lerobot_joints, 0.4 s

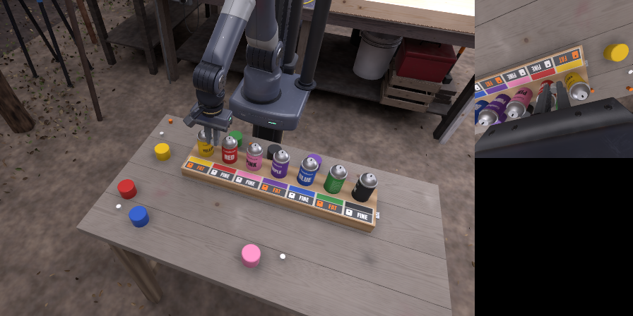R joints 5 25 101 -1 53 -5, 441 -35 164, 0 -1 -100, 1 -100 1, 13. Torso joints 554. Base. Camera 1019 262 820, -62 -23 -75, -37 93 2
{"j1.pos": 5.0, "j2.pos": 25.3, "j3.pos": 101.0, "j4.pos": -0.7, "j5.pos": 53.4, "j6.pos": -4.9, "grip.pos": 12, "t1.pos": 553.7, "forward.pos": 0.0, "left.pos": 0.0, "turn_left.pos": 0.0}

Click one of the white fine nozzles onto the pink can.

{"j1.pos": -8.3, "j2.pos": 17.3, "j3.pos": 104.7, "j4.pos": -0.3, "j5.pos": 58.0, "j6.pos": 8.1, "grip.pos": 6, "t1.pos": 553.6, "forward.pos": 0.1, "left.pos": 0.1, "turn_left.pos": 0.0}
